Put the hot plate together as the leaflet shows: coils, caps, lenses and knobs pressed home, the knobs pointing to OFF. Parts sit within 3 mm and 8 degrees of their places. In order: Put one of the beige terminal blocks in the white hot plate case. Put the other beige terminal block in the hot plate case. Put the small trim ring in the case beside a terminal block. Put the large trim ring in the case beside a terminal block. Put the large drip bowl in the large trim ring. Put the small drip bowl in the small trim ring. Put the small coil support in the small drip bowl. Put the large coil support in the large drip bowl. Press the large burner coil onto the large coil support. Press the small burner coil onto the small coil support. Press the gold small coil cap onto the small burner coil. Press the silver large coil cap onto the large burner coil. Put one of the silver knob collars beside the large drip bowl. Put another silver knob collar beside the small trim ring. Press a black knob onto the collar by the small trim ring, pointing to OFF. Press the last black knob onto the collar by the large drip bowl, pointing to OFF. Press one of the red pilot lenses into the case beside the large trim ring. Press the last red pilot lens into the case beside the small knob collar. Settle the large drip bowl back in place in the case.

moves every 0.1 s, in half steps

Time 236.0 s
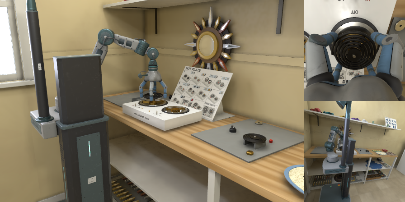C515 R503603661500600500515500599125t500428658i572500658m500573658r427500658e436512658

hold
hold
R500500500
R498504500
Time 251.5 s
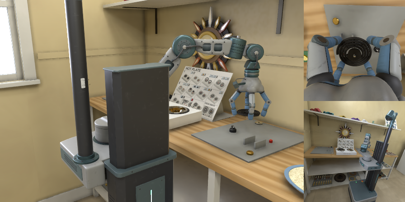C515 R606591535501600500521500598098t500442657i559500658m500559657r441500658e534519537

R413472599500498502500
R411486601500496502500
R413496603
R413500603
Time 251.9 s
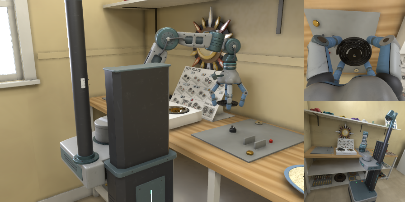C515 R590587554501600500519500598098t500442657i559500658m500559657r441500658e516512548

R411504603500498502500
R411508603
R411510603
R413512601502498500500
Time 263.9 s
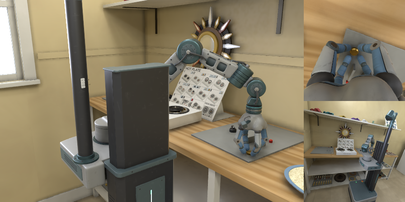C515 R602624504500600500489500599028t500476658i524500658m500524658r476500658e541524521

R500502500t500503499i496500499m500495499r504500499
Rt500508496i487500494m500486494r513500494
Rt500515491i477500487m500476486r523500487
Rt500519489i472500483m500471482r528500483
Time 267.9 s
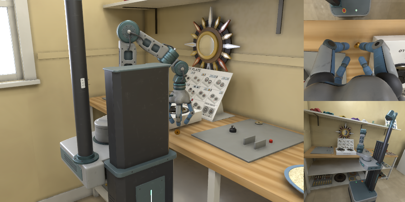C515 R534612564500600500518500598045t500468657i532500658m500532658r468500658e477505553

R482508502
R494502500
hold
hold
R500522500
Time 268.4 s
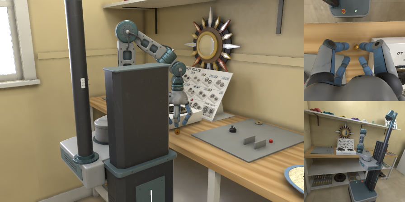C515 R532613564500600500519500598045t500468657i532500658m500532658r468500658e475505553

R500546500e532504518
R502550500e534508520
R498538500e524510514
R500524498
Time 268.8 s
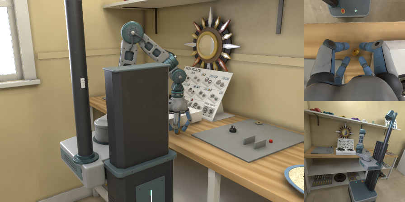C515 R532622564500600500519500598045t500468657i532500658m500532658r468500658e481506556

R500516498
R500508496
R500502494
R498498492
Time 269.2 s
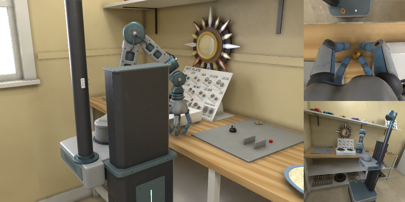C515 R532624563500600500519500598045t500468657i532500658m500532658r468500658e483507556

R498498492
R498498492
R498498492
R498498492
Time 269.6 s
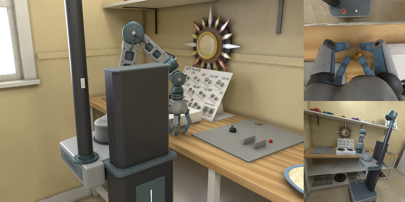C515 R532624562500600500519500598046t500468657i532500658m500532658r468500658e482506556

R498498492
R500498492
R500498494e494504504
R498496494e492506504
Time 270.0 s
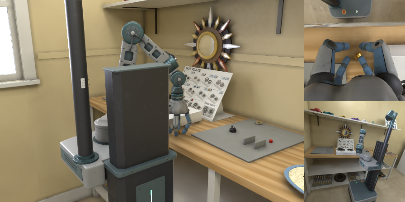C515 R532623560500600500519500598046t500468657i532500658m500532658r468500658e481507556

R496496494e492504502
R500498492
R500500492
R498498494
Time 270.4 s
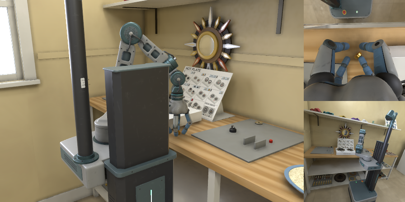C515 R531623559500600500519500598046t500468657i532500658m500532658r468500658e480507556

R498498494
hold
R500500498
hold
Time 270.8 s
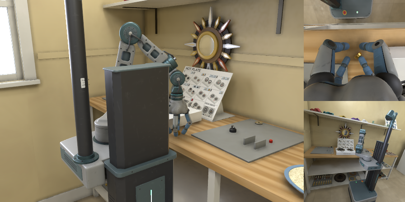C515 R531623558500600500519500598046t500468657i532500658m500532658r468500658e480507555

hold
R500500496
R498500494
R498500492
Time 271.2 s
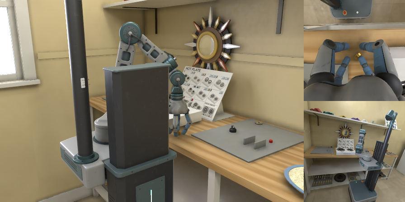C515 R531623557500600500519500598046t500468657i532500658m500532658r468500658e480507555

R498498492
R500498492
R500498492
hold
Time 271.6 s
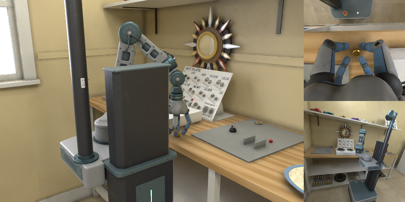C515 R531622556500600500519500598046t500468657i532500658m500532658r468500658e479507555

hold
hold
R506500516t500501500i499500500m500499500r501500500
R510502528
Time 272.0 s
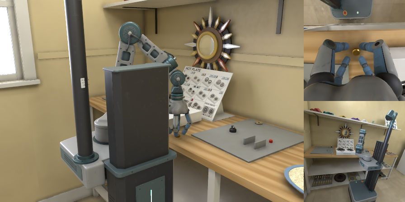C515 R532622557500600500519500598045t500468657i532500658m500532658r468500658e480507555

R508510522
R502516508
R500516500
R500512500t500506500i494500500m500494500r506500500
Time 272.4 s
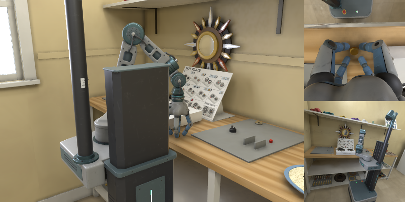C515 R532625559500600500519500598043t500469657i531500658m500531658r468500658e482508556

R500508500t500512500i488500500m500488500r513500500
Rt500512500i488500500m500488500
Rt500502499i496500498m500496498r505500498
Rt500508496i486500494m500486494r513500494
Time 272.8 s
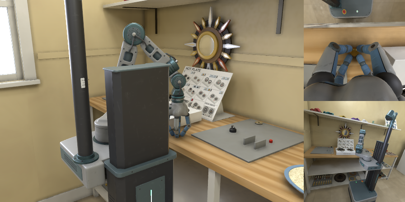C515 R532626559500600500519500598025t500478657i522500657m500522657r478500658e483508556

Rt500515492i476500487m500476487r524500487
Rt500519490i471500483m500472483r528500483
Ri473500484m500474485r527500484
R500504500t500510495i480500489m500482490r519500489
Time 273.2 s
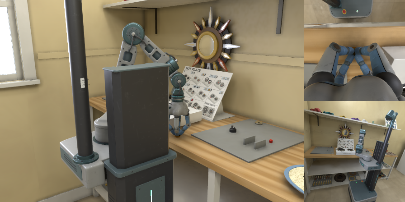C515 R532625559500600500519500598009t500485654i514500654m500514654r486500654e483508556

R500498500t500511494i480500488m500481488r519500488
R500488500i479500487m500480488r520500487
R500476500t500512494m500480487r521500487
R500476500
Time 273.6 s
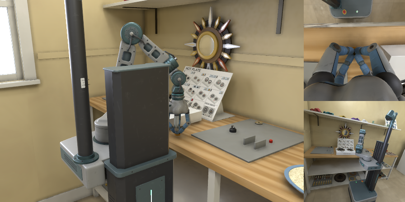C515 R532622559500600500519500598009t500485654i514500654m500514654r486500654e481507556

R500486500
hold
hold
hold
R500480502
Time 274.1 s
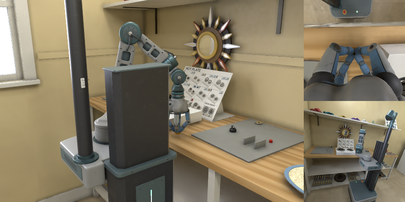C515 R532621559500600500519500598009t500485654i514500654m500514654r486500654e479507556

R500458508
R500438534
R501430566
R503442596500498502500
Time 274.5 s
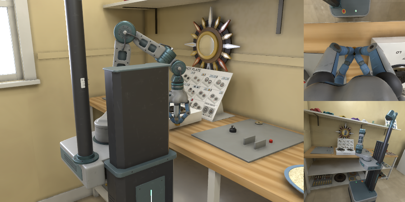C515 R533609566501600500519500598009t500485654i514500654m500514654r486500654e472506556

R506462612500496502500
R506478620
R504482622500498500500
R504484622
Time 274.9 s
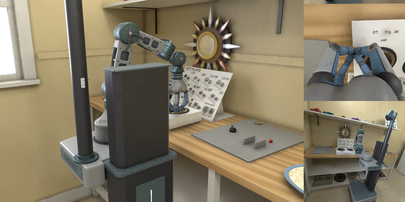C515 R534603590500600499517501599009t500485654i514500654m500514654r486500654e475507562

R504486620502498500500
R504490610502496500500
R503494592
R503500566
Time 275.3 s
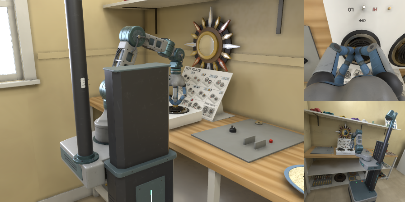C515 R534601613500600499515501599009t500485654i514500654m500514654r486500654e481511572

R503504542
R502502520
hold
R500500500502498500500
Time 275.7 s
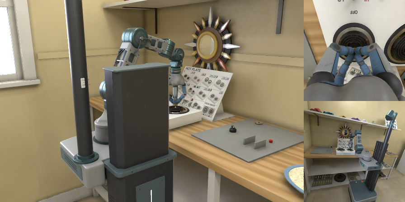C515 R535601619500600500515500599009t500485654i514500654m500514654r486500654e483512575

hold
hold
R502502498
R502504500
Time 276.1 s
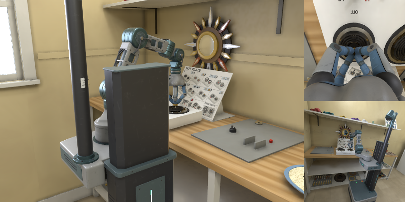C515 R535601619500600500514500599009t500485654i514500654m500514654r486500654e483512575

R502506500
R500508500
R500508500
R500508500
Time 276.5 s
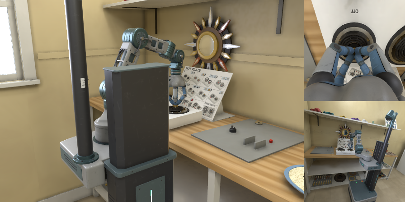C515 R535603619500600500514500599009t500485654i514500654m500514654r486500654e483513575

R500508500
R498508500
R500508500
R500508500
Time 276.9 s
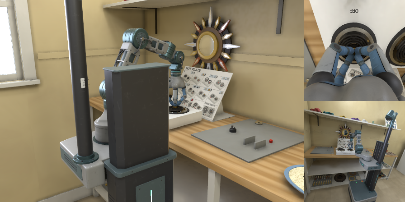C515 R535605619500600500514500599009t500485654i514500654m500514654r486500654e484513576

R500506500
R500504500
R500500500
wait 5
R500508500t500515491i475500483m500476484r525500483
R500516500t500518488i470500478m500471479r529500478
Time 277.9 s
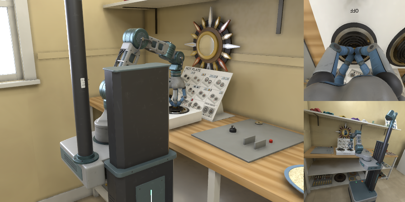C515 R535605619500600500514500599009t500485654i514500654m500514654r486500654e484513576

R500524500i469500477m500470478r530500477
R500530500t500519488r531500477
R500530500t500520487i468500475m500469476r532500475
Rt500521486i466500474m500467474r533500474
hold
Ri466500473r534500473
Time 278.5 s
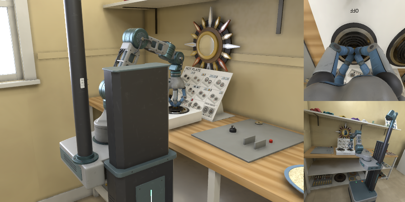C515 R535605619500600501514499599009t500485654i514500654m500514654r486500654e484513576

hold
R500522500
R500508500
R500502500t500519488i469500477m500470477r531500477
R500500500t500506496i486500491m500486491r514500491
